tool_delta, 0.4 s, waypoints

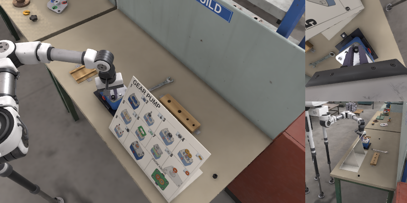R -150 896 643, 5 100 -2, -96 4 -27, 16. Base. Camera 998, 3 82 57, 100 -3 0

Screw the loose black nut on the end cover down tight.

R500499500495500604496 B500500500
